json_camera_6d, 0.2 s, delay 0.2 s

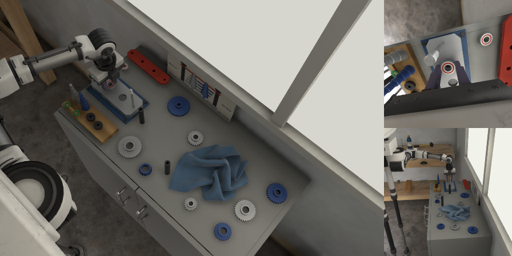R -284 -154 1196, -11 40 91, 66 -65 37, 33. Base. Camera 1081, 7 -44 -90
{"arm": {"position": [-0.284, -0.154, 1.196], "rotation": [-0.740, -0.645, 0.191, 0.663, -0.651, 0.371], "gripper": 0.033}, "base": [0.000, 0.000, 0.000]}

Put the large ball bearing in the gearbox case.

{"arm": {"position": [-0.284, -0.153, 1.199], "rotation": [-0.739, -0.647, 0.187, 0.662, -0.649, 0.374], "gripper": 0.000}, "base": [0.000, 0.000, 0.000]}
